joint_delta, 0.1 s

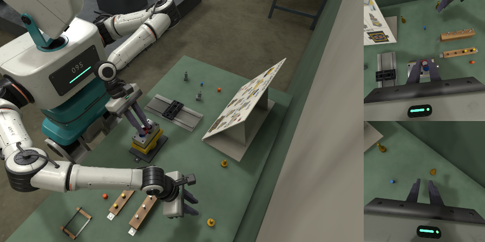R joints 96 21 -113 60 -77 47 7, 699 -122 71, 41 23 -88, 50 -86 0, 28. L joints 114 14 -100 123 -99 82 109, 400 10 168, 48 -1 -88, -1 -100 1, 23. Torso joints 372. Base. Camera 781 -351 882, -31 52 -80, 86 52 1

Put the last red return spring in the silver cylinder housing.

R500500500500499499501500 L489482494518491505542491 B500500500
